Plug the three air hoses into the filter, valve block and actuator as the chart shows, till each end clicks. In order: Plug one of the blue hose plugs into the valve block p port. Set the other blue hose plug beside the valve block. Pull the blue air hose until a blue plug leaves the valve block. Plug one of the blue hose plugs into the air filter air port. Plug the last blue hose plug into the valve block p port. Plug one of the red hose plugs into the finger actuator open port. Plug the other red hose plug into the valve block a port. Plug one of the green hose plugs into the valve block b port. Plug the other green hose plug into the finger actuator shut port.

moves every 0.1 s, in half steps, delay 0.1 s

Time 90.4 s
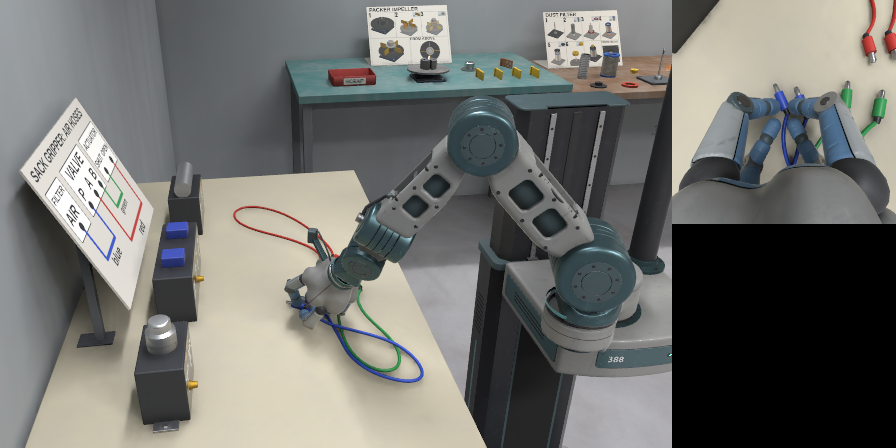C526 R486679520459574553588548501019t500481658i520500658m500518657r482500657e552573470

Rt500505500i495500500m500497501r503500501
Rt500505500i495500500m500496500r504500500
Rt500505500i495500500m500495500r505500500
Rt500505500i495500500m500494500r501500500
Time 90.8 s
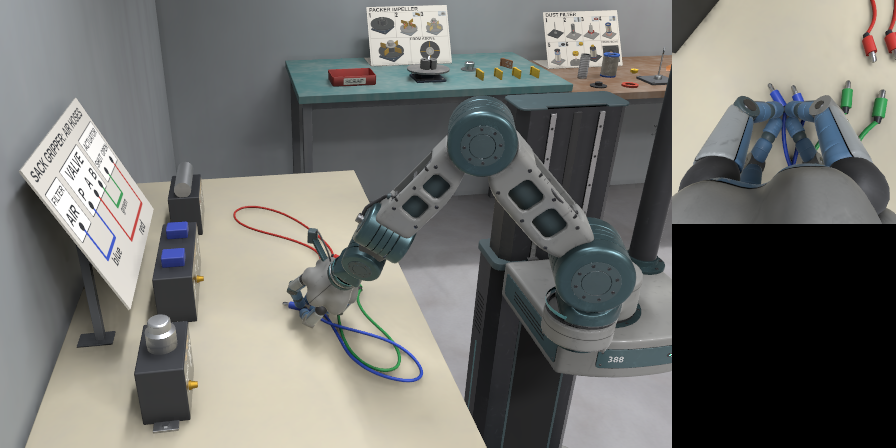C526 R486679520459574553588548501010t500487658i514500658m500516658r484500658e552573470

R500502500t500505500i495500500m500493499
R496504491500496500500t500506500i494500500m500498499
R494504480500490500500t500507499i493500499
R490502463500484500500t500508498i492500498
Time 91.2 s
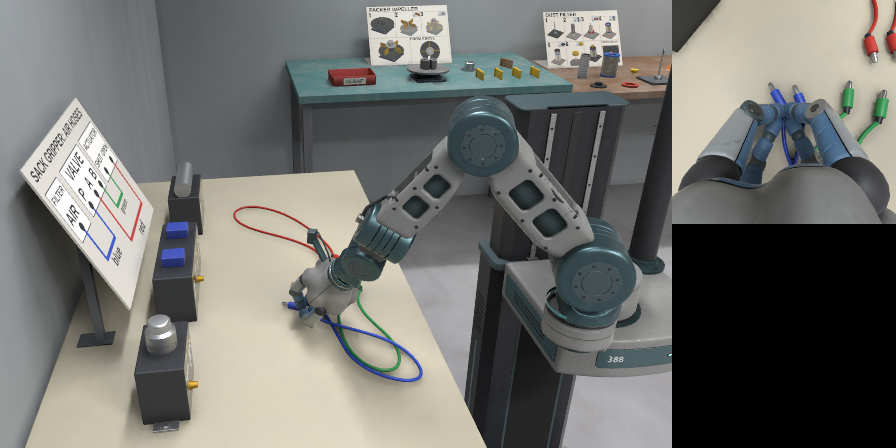C526 R485679519457574552588548504005t500491659i512500660m500514659r484500658e552573470

R489502453500480500500t500508498i490500498
R486502447500478500500t500506497i492500496m500494497r505500498
R484502446500476500500t500513493i482500490m500484492r515500493
R486502451498478499500t500518489i475500484m500478488r521500489
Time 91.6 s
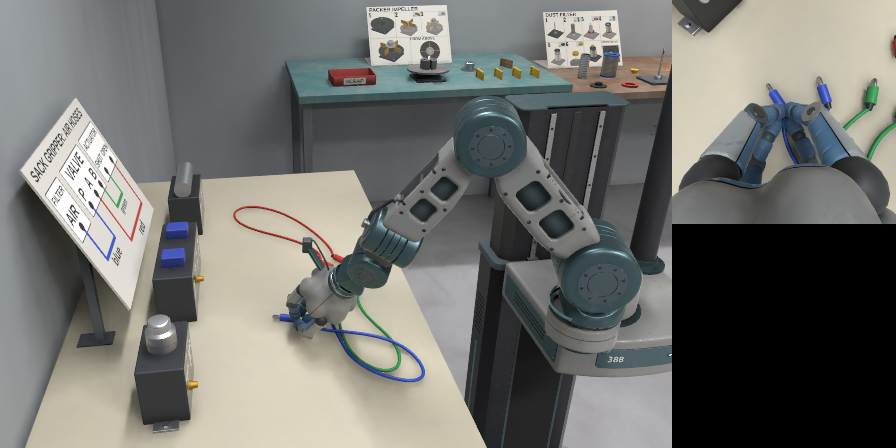C526 R483679510451574546586548515004t500492660i511500661m500514658r485500658e554573468

R489500465498484499500t500516491i478500486m500480489r519500490
R494496482500492500500t500507494i487500491m500489493r511500494
R500490493t500492498i503500496m500503498r497500498
R501480498t500487498i514500498m500513500r488500500
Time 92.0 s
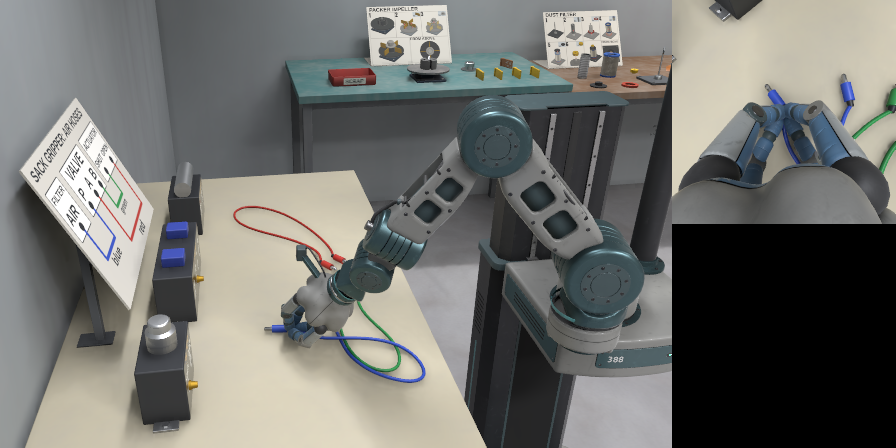C526 R481678503447574541585547524003t500491658i511500659m500513657r485500657e555572466

R502470501500498500500t500483500i515500499m500514500r487500500
R501466503501494503500m500513500r489500500
R502468504502488504500m500505500r495500500
R504474505504482505500r499500500
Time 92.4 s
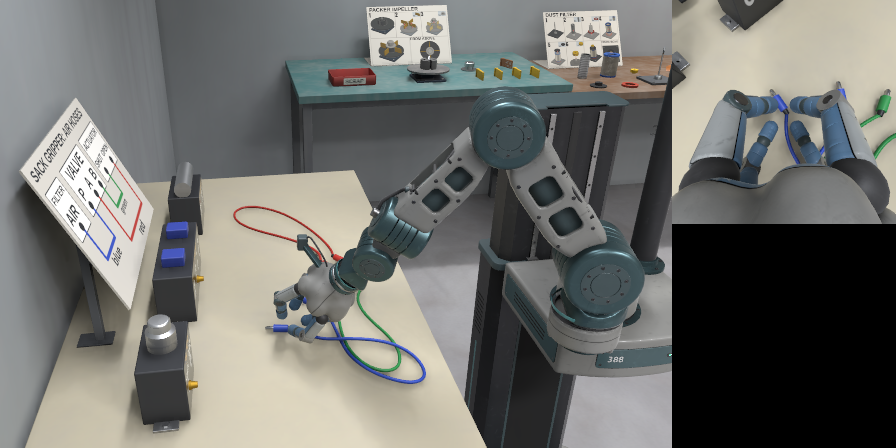C526 R481672503444573539583549528034t500474658i525500658m500528657r473500657e560568466

R506480506505476508500
R508484505504472509500
R509486508504472509500
R511490509504472509500
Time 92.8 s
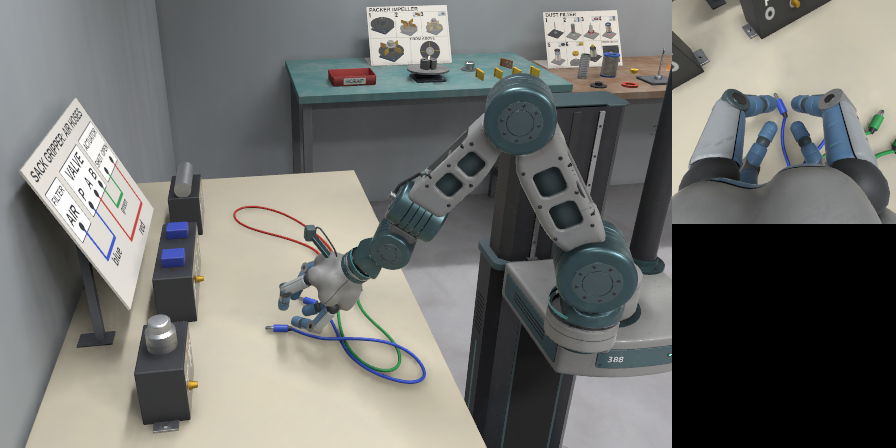C526 R482668504433568530573552545034t500474658i526500658m500527657r473500657e565564471

R513492510504472509500
R514494511502478508500
R514496511500486507500
R509498508
